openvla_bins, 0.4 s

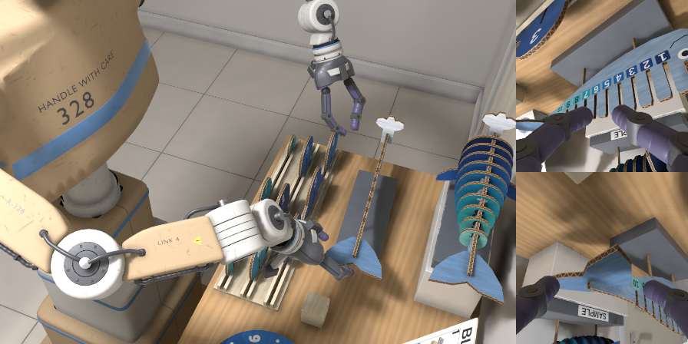R 141 149 1042, 60 29 75, -46 -65 61, 69, tips 0 -43 146, 0 42 147. L 189 -96 1192, 29 92 28, 83 -38 40, 15, tips 0 16 146, 0 -15 147. Base. Camera 1007, 0 -69 -73

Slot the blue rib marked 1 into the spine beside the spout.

94 155 69 134 98 85 181 128 128 128 128 128 128 101 148 133 126 167 168 30 128 128 128 128 128 128 128 128 128
